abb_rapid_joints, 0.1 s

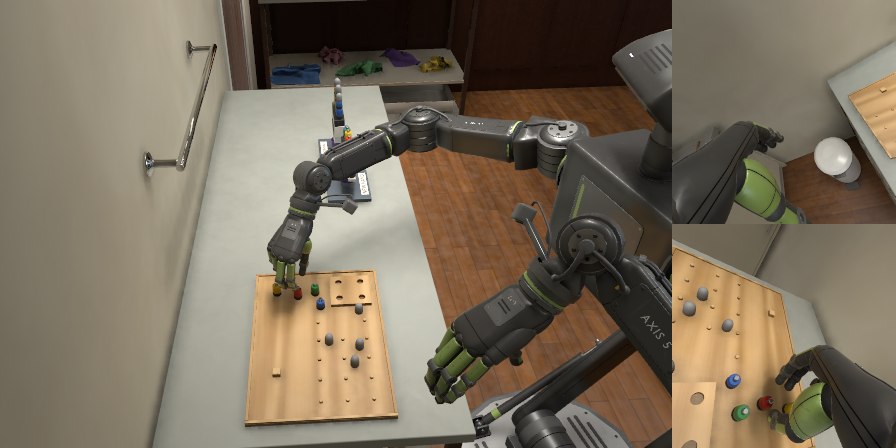R joints 76 53 -81 75 100 -52 -30, 585 -295 70, 0 -1 -100, 71 70 -1, 31, tips 15 24 124, 24 70 125, 6 70 125, -10 40 66, -21 40 60. L joints 99 54 -61 114 77 -101 55, 456 223 336, 0 0 -100, -100 0 0, 96, tips 15 12 123, 21 -106 124, 4 -106 125, -13 -107 122, -28 -104 102. Torso joints 341. Base. Camera 758 646 949, -21 -76 -61, -96 28 -1
T_ROB_R: MoveAbsJ [76.3,53.3,-81.3,74.6,99.6,-52.5,-30.2], vmax, fine, tool0;
T_ROB_R: g_MoveTo 31.1;
T_ROB_R: Set_thumb [14.7,23.7,124.0];
T_ROB_R: Set_index [23.7,69.7,125.1];
T_ROB_R: Set_middle [6.1,70.0,124.9];
T_ROB_R: Set_ring [-9.8,39.9,66.0];
T_ROB_R: Set_little [-21.2,39.5,59.6];
T_ROB_L: MoveAbsJ [99.1,53.6,-61.4,114.2,77.3,-101.5,55.2], vmax, fine, tool0;
T_ROB_L: g_MoveTo 96.0;
T_ROB_L: Set_thumb [15.0,12.0,123.1];
T_ROB_L: Set_index [21.1,-105.7,124.2];
T_ROB_L: Set_middle [4.0,-106.2,125.3];
T_ROB_L: Set_ring [-12.6,-106.9,121.5];
T_ROB_L: Set_little [-28.2,-104.4,102.2];
Set_torso [341.1];
Set_base [0.0,0.0,0.0];

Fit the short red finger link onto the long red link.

T_ROB_R: MoveAbsJ [75.9,53.4,-81.3,74.7,99.5,-51.9,-30.4], vmax, fine, tool0;
T_ROB_R: Set_thumb [15.1,24.2,124.0];
T_ROB_R: Set_middle [6.1,69.5,124.9];
T_ROB_R: Set_ring [-9.9,39.8,66.0];
T_ROB_R: Set_little [-21.8,39.6,59.1];
